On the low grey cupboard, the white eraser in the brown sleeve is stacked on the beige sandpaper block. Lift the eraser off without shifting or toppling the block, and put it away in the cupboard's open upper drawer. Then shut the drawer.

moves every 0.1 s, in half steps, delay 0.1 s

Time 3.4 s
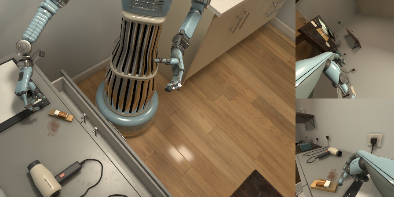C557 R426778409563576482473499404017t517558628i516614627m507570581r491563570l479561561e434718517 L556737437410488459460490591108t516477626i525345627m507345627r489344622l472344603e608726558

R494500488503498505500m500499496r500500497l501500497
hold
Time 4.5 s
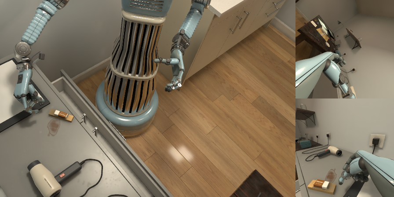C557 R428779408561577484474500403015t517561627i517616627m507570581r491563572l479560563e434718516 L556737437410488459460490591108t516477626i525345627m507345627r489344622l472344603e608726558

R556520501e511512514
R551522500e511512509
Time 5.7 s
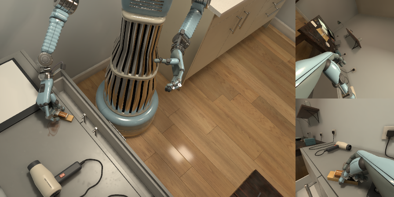C557 R447790406562577483474500403015t517561627i517616627m507570581r491563572l479560563e443724516 L556737437410488459460490591108t516477626i525345627m507345627r489344622l472344603e608726558

Rt499505499i500495500
hold
Rt499505499i499495500
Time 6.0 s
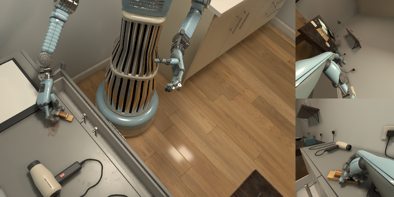C557 R447790406562577483474500403010t517565627i517612627m507570581r491563572l479560563e443724516 L556737437410488459460490591108t516477626i525345627m507345627r489344622l472344603e608726558

Rt499505502i500495500
Rt499505500i500495500
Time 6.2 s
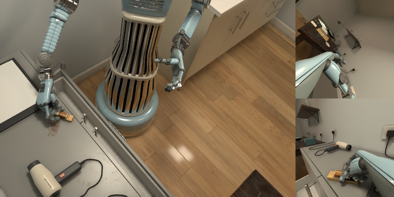C557 R447790406562577483474500403006t517568627i516610627m507569581r491563572l479560563e443724516 L556737437410488459460490591108t516477626i525345627m507345627r489344622l472344603e608726558

Rt499506499i500495500
Rt499504498i500495500
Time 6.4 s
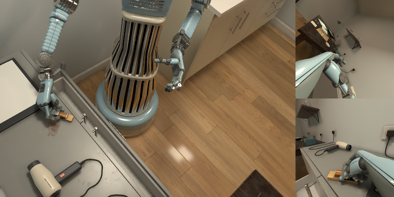C557 R447790406562577483474500403002t517570627i516607627m507569581r491563572l479560563e443724516 L556737437410488459460490591108t516477626i525345627m507345627r489344622l472344603e608726558

Rt499503500i500499500
Rt499501500i501497499m500500499r500500499l501500499
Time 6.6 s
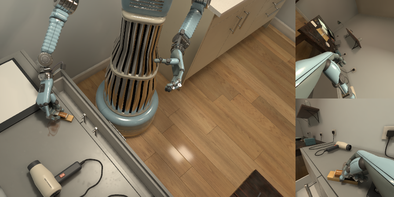C557 R447790407562577483474500403000t517571627i516607628m507569581r491563572l479560563e443724516 L556737437410488459460490591108t516477626i525345627m507345627r489344622l472344603e608726558

Rt499502500i501494499m500499496r500500496l501500497
Rt498502499i501492498m501499496l501500496
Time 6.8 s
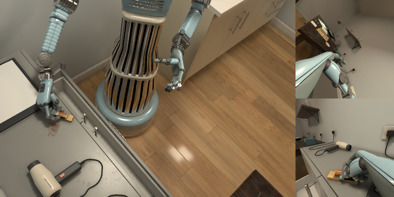C557 R447790407562577483474500403000t518572627i517607627m506568581r491563570l480560562e443724516 L556737437410488459460490591108t516477626i525345627m507345627r489344622l472344603e608726558

Rm501499496r500500496l501500496
R500494500t499506499i501490499m501499496r499500496l501500496
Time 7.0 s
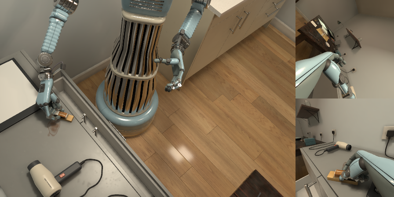C557 R447790407562577483474500403000t518572627i517605627m507567580r491562568l480560559e443724516 L556737437410488459460490591108t516477626i525345627m507345627r489344622l472344603e608726558

R500478500t499507497i501491499m501499496r499500496
R505462504502498501500r499500496l501500497
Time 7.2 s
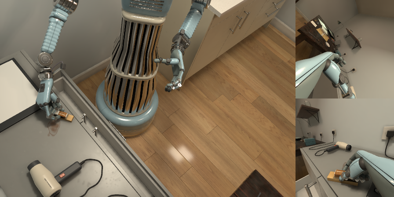C557 R447788406562577483474500403000t518571628i516604627m507567580r491562565l479561557e441723517 L556737437410488459460490591108t516477626i525345627m507345627r489344622l472344603e608726558

R516448513502494501500m501499496r500500496l500500497
R538446523500488500500
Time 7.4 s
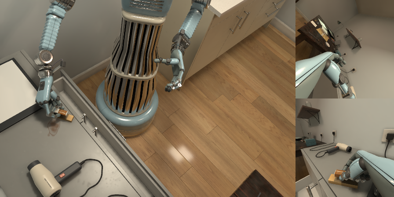C557 R448783408561578485476500403000t518572627i516604627m507566579r491562563l479561555e436720519 L556737437410488459460490591108t516477626i525345627m507345627r489344622l472344603e608726558

R567462538500480500500m501499496r500500497l500500497
R586478546501474498500
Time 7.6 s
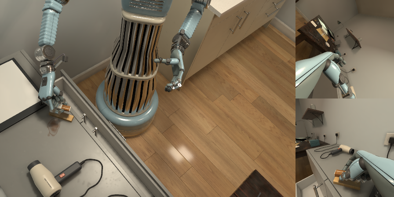C557 R455778412562578489483500401000t518572627i516604627m507566578r491562561l479561553e432717523 L556737437410488459460490591108t516477626i525345627m507345627r489344622l472344603e608726558

R592486551500472497500m501499496r499501498l500501498
R592488551498472499500
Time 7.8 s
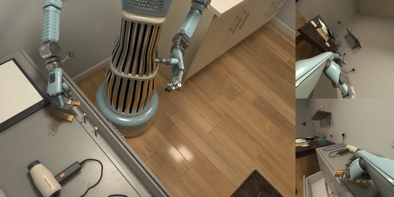C557 R465777418563578496493500400000t518572627i516604627m507566577r491562560l478561552e432717527 L556737437410488459460490591108t516477626i525345627m507345627r489344622l472344603e608726558

R595490551501472498500m500499496r499502499l500501499e496496517
R595492551501472498500e496496512
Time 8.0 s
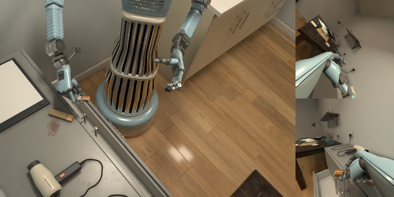C557 R476776424563578502503500400000t517572627i516604627m507566575r490562559l478562551e431716529 L556737437410488459460490591108t516477626i525345627m507345627r489344622l472344603e608726558

R595494551501470498500m500499496r500502499
R591496550500472500500
